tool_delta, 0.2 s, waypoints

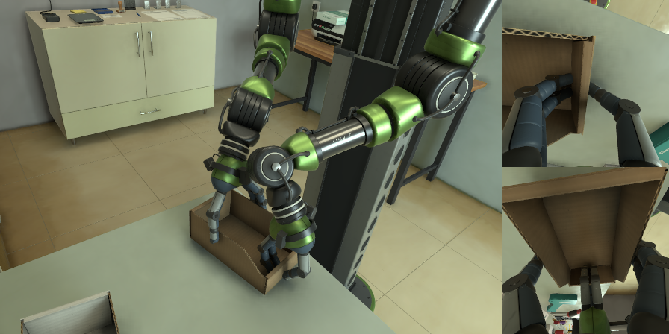R 17 521 566, 18 97 -16, 68 -1 74, 122, tips 0 -68 146, 12 71 146, -12 71 146. L 117 573 478, 0 100 0, 75 0 -66, 16, tips 0 8 143, 12 -25 145, -12 -25 146. Base. Camera 592, 5 56 83, 100 -9 0

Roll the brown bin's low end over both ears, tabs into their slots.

R498500502500500500485t500507502i500495502m500493502 L499498499501500500484t500479488i500516495m500515495 B500500500
